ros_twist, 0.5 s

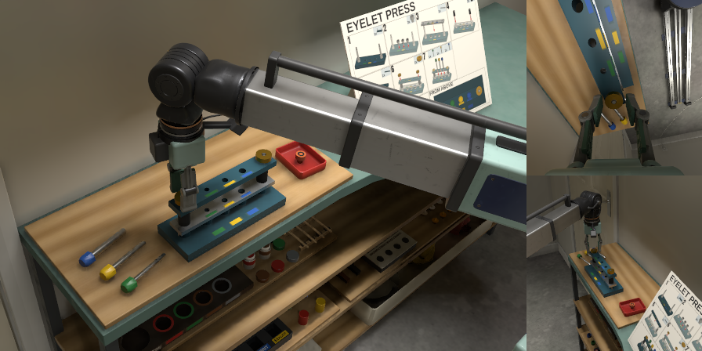R 673 353 133, 0 0 -100, -96 28 0, 38. Camera 59 795 842, 53 -54 -66, -67 -74 7

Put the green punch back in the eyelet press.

twist: {linear: {x: 0.000, y: 0.001, z: 0.026}, angular: {x: 0.00, y: 0.00, z: 1.01}}
gripper: {position: 0.038}
